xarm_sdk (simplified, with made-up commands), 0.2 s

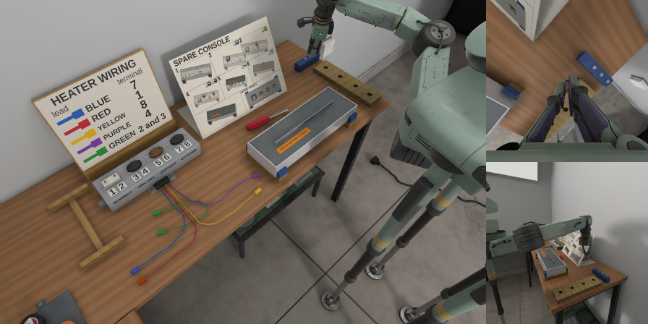R 795 -91 145, 12 -2 -99, 79 -61 11, 5. Base. Camera -41 705 960, 51 -28 -81, -51 -86 -2
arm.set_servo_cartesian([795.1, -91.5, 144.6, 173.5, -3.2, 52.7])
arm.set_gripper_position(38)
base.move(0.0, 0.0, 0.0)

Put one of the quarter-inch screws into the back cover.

arm.set_servo_cartesian([760.7, -86.5, 144.6, 170.6, -1.0, 73.3])
arm.set_gripper_position(0)
base.move(0.0, 0.3, 0.0)
